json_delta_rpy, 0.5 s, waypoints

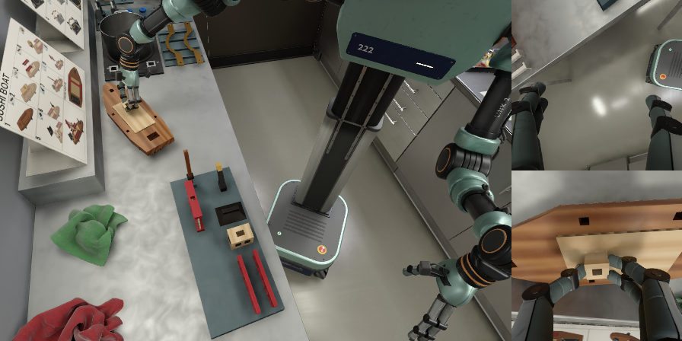R 182 -807 81, 32 -13 -94, 45 89 3, 24, tips 0 -20 145, 12 21 146, -12 21 147. L 558 202 236, 25 -21 -94, -97 -11 -23, 126, tips 0 75 145, 12 -74 147, -12 -74 147. Base. Camera 826 -125 926, -54 -14 -83, -35 93 8

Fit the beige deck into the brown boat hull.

{"right": {"position": {"x": -0.1, "y": 0.2, "z": -0.6}, "rotation": {"roll": -0.1, "pitch": 0.2, "yaw": 0.0}, "grip": 0.07, "thumb": {"thumb_x": 0.0, "thumb_y": 21.0, "thumb_z": -9.0}, "index": {"index_x": 0.0, "index_y": -18.0, "index_z": -7.0}, "middle": {"middle_x": 0.0, "middle_y": -18.5, "middle_z": -7.0}}, "left": {"position": {"x": -0.1, "y": 0.3, "z": 0.0}, "rotation": {"roll": -0.1, "pitch": 0.0, "yaw": 0.0}}, "base": {"forward": 0.1, "left": -0.1, "turn_left": 0.0}}
